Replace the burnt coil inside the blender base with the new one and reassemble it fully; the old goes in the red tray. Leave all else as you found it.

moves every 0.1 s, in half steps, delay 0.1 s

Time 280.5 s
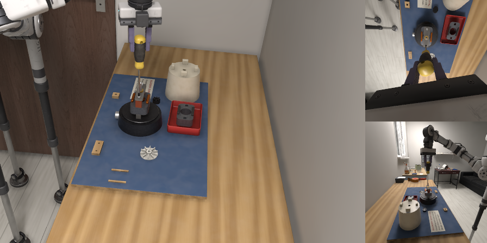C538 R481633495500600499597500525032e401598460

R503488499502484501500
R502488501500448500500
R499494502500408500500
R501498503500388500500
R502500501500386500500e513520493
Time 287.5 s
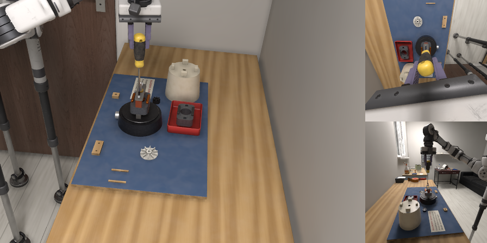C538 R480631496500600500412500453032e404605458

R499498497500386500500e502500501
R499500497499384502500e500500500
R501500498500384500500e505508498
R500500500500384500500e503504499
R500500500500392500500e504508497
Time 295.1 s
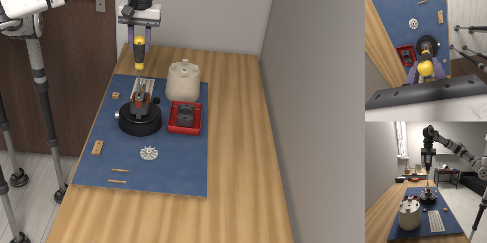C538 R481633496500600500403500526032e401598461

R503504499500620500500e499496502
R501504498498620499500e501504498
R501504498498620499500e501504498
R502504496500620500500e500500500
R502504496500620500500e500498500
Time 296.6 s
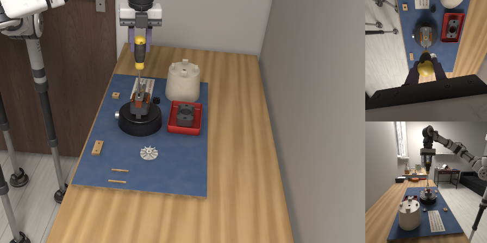C538 R481634495500600500599500517032e400597461

hold
R500496500500498500500
R502488501500486500500
R502488501500448500500
R502494501500408500500
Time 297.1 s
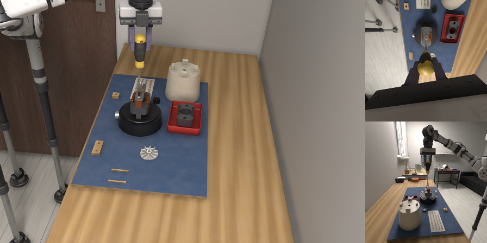C538 R481632495500600500594500533032e401598461

R502500501500388500500
R501500503500386500500e517532489
R499500502500386500500e513520493
R499498502500384500500e503502499
R499500502500384500500e503504499
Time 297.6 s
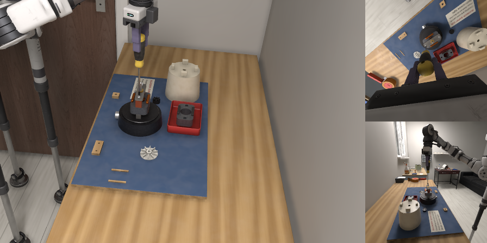C538 R481632495500600500518500598032e405605458

R499500502500386500500e497498501
R499500502502386501500e494490503
R499498502502386501500e500500500
R498500499500384500500e500500500
R498500499500384500500e500500500
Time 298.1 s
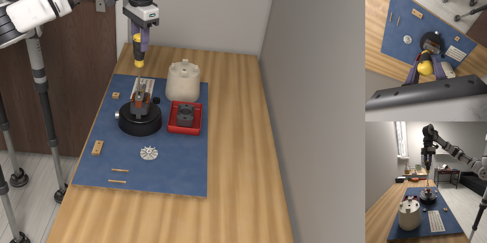C538 R481632496500600500423500564032e405605458

R497500501500386500500e500500500
R497500501500386500500e500500500
R498500499500384500500e501504498
R499498497500384500500e500500500
R499500497500384500500e499496502
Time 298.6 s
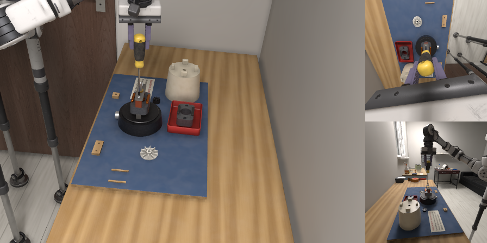C538 R480632496500600500407500464032e405605458

R498500499499386502500e499496502
R500500500499386502500e499496502
R501500498502384501500e504508497
R501498498502384501500e501504498
R501500498500392500500e504506497
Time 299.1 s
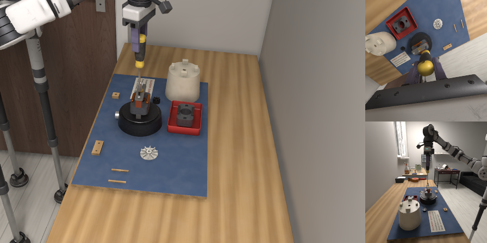C538 R480632495500600500486500401032e405606458

R500508500500432500500
R500516500500482500500
R500514500500544500500
R499506502498592499500e478464511
R499506502498612499500e480464512
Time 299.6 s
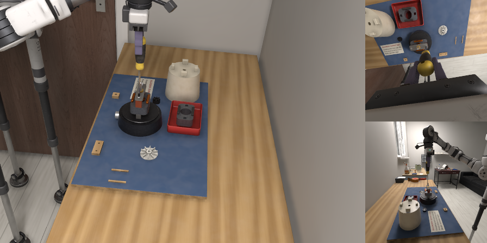C538 R480634495500600500473500404032e403604458

R500506500500616500500
R503506499500618500500
R502506501500620500500e491480509
R502506501498618499500e501504498
R502506501498618499500e499498502
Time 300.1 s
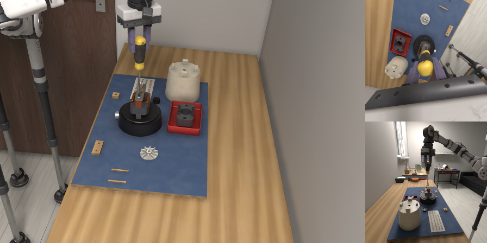C538 R480634496500600500406500467032e400598460

R503506499500618500500e499498502
R503506499500618500500e501504498
R503506499498618499500e500498500
R502506501498618499500e500500500
R503506499498618499500e501504498
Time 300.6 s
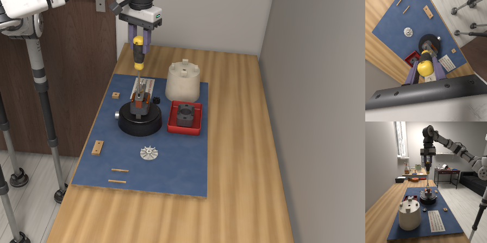C538 R481634496500600500426500567032e400597461

R503506499500618500500e500500500
R502506496500620500500e502506496
R501506498498620499500e498502499
R501506498498618499500e497498501
R501506498498618499500e499504497
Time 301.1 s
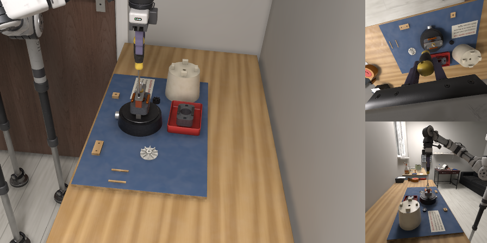C538 R481634496500600500523500597032e401597461

R501506498498618499500e497498501
R502506496500610500500e498502499
R501506498500570500500
R501506498498528499500
hold
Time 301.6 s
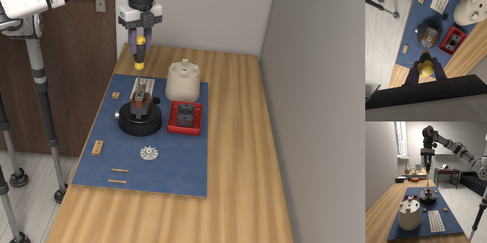C538 R481634495500600500582500557032e400597461

hold
R501496498500498500500e504506497
R503488499500488500500
R502488501500452500500
R499494502500416500500
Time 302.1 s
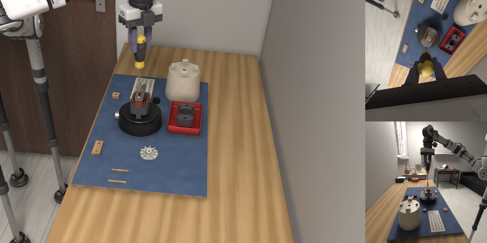C538 R481632495500600500573500569032e402599460

R499500502500398500500
R501500503500396500500e514526492
R501500503500396500500e509512496
R499498502500396500500e503502499
R499500502500394500500e503504499
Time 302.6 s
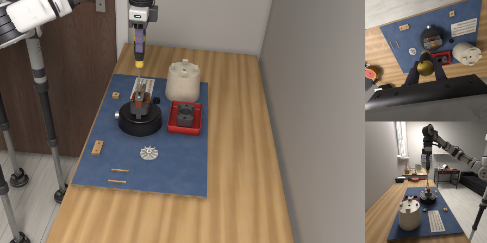C538 R481632496500600500477500597032e405605458

R498500499500394500500e497498501
R498500499500394500500e500500500
R497500501500396500500e497498501
R499500502502396501500e500500500
R498500499501396503500e499496502
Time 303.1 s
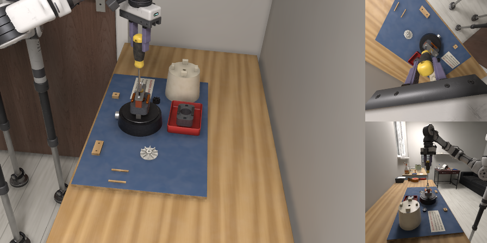C538 R481632496500600500411500545032e405605458

R498500499500394500500e503504499
R498500499500394500500e498502499
R500498500500396500500e497496501
R500500500500402500500e498498499
R498508499500438500500
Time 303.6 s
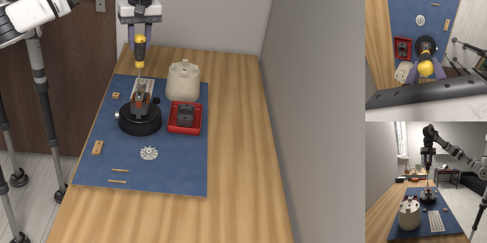C538 R481632496500600500415500448032e404605458

R498516499500484500500
R500514500500540500500
R502506501500582500500
R502506501500602500500e484468512
R502506501500608500500
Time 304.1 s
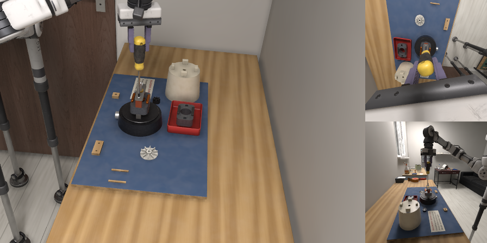C538 R480634496500600500401500490032e402601459

R502506501500610500500e486470513
R503506499500608500500e494486506
R503506499500608500500e503502499
R503506499500602500500e503502499
R502506501500566500500
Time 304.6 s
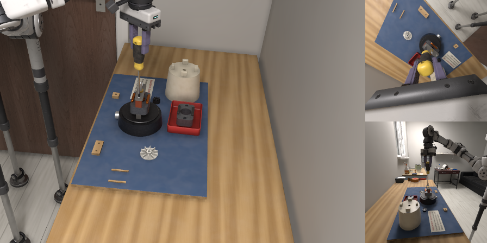C538 R481634496500600500435500576032e401598461

hold
hold
hold
R503506499500528500500e502508496
R503506499500554500500e505510496
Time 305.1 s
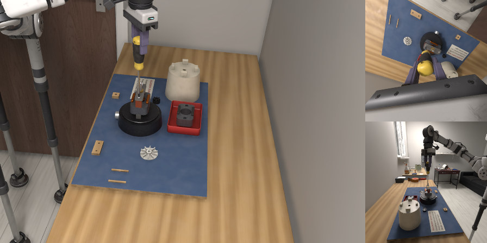C538 R481634496500600500449500586032e401597461

R503506499500566500500
R501506498498564499500e495496502
R500506500498542499500
R503506499500518500500
hold
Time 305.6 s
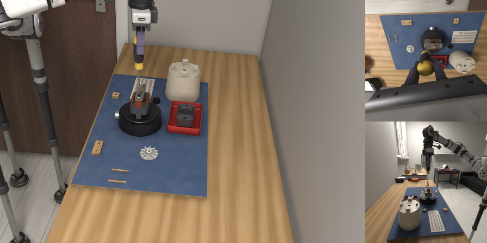C538 R481634496500600500486500599032e401597461

hold
R500504500500496500500
R500502500500490500500
R500496500500492500500
R500490500
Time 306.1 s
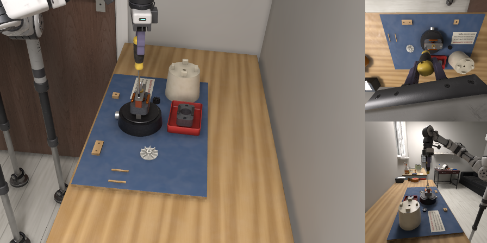C538 R481634496499600500481500598032e401598461

R500482500
R499480502498494499500
R498486504500454500500
R495494509500412500500
R492498514502392501500
